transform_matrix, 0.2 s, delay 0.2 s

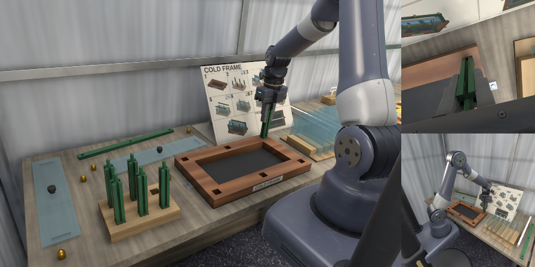R 478 -137 112, 0 0 -100, -1 -100 0, 19. Base. Camera -154 569 504, 74 -49 -46, -53 -85 6
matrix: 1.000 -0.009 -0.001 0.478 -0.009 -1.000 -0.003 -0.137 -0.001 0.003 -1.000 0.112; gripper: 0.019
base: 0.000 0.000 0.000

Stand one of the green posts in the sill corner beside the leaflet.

matrix: 1.000 -0.009 0.002 0.479 -0.009 -1.000 -0.004 -0.137 0.002 0.004 -1.000 0.105; gripper: 0.000
